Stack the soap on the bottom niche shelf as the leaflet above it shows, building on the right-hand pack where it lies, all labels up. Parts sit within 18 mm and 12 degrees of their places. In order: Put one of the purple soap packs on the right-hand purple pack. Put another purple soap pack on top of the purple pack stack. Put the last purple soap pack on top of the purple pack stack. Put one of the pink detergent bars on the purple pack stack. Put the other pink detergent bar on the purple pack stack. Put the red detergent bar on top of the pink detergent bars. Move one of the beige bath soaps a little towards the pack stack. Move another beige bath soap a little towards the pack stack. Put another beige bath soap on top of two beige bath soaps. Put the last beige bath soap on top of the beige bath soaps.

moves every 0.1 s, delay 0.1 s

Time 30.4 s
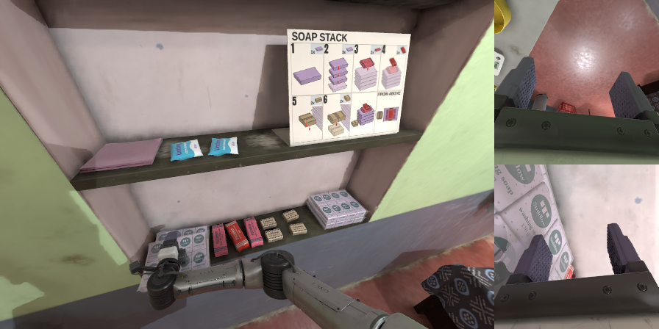C533 R432646339477529593493404528070e523634307 L373580221500600500574500567094e398530144 E458533

R514501442509500502500e502514488
R514503440510500502500e500515485
R511509454509500502500e499515485
R507518471509500502500e500513486
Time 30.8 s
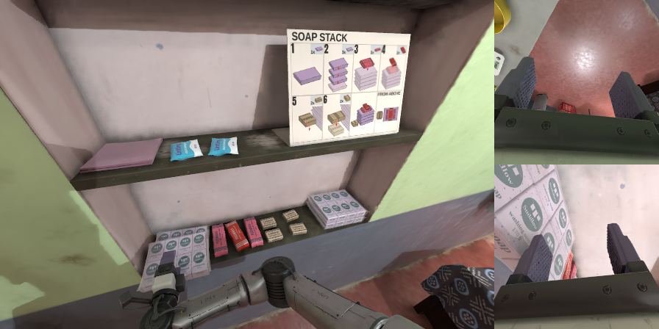C533 R437646316476517596496401516070e524640302 L373579221500600500574500567094e398531144 E458533

R503531487509500502500e501513486
R501539495509500502500e500512485
R500537499508500502500e500510487
R500526500506500502500e499507490
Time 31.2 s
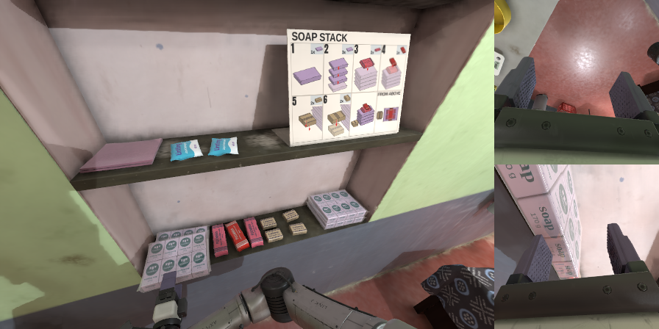C533 R438659311476504597499400504070e524645297 L373579221500600500574500567094e398530144 E458533

R500514500
hold
hold
hold
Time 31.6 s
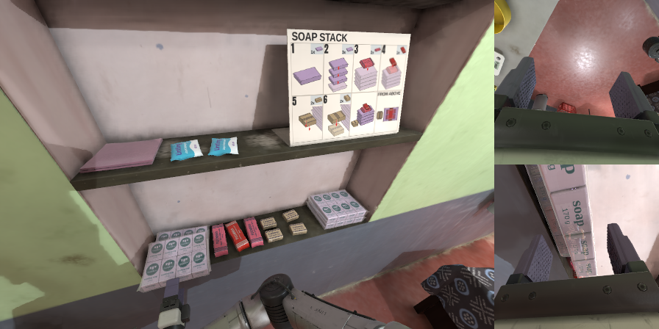C533 R438664311476500597500400500070e524646295 L373580221500600500574500567094e398531144 E458533

hold
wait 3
R497500508
R495500518
R493499529500499500500
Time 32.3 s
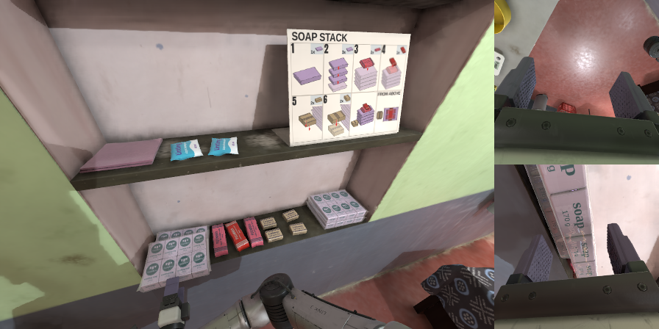C533 R437664315476500597500400500070e523645296 L373580221500600500574500567094e398531144 E458533

R492500534
R493500531500499500500
R494500523
R497500512
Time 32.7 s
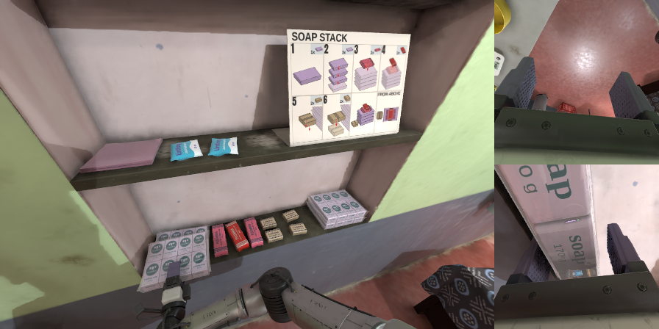C533 R434664327475500597500400500070e523643299 L373580221500600500574500567094e398531144 E458533

hold
R500500500
R500500500500500500460
R500500500500500500460
R500500500500500500460
hold
